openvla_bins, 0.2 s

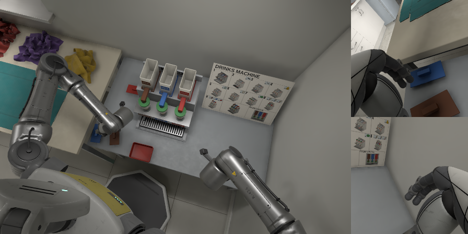R 219 198 915, 0 33 94, 93 -34 12, 66, tips 12 9 134, 26 92 136, 7 92 135, -11 43 71. L -348 71 1206, 0 34 94, 99 -15 5, 68, tips 12 -9 134, 26 -93 136, 7 -93 136, -11 -44 71. Base. Camera 1271, 0 -33 -94

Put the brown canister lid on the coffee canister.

128 128 128 128 128 128 163 128 128 128 128 128 128 128 128 128 128 128 128 123 135 142 128 132 139 165 128 128 128 128 128 128 128 128 128 128 128 128 128 128 128
